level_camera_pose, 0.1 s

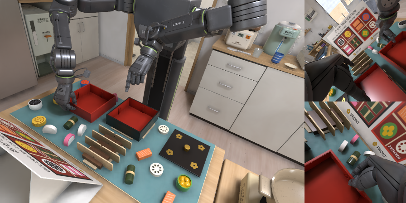R -248 502 581, 17 90 40, -24 43 -87, 4, tips 13 30 105, 17 47 106, 3 45 105, -11 40 102, -23 41 92. L -9 360 588, 0 100 0, 48 0 87, 60, tips 13 11 103, 13 -88 104, 5 -37 62, -9 -34 56, -18 -33 51. Base. Camera 1281, 10 59 80, 99 -17 0
R438626395517590540476543413004t500500500i500500500m500500500r500500500l500500500 L498590397500600500548500587060t500500500i500500500m500500500r500500500l500500500 B500500500

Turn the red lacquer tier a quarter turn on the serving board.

R438626395517590540476543413006i500501500m500503500r500503500l500503500 Li500499500r500499500
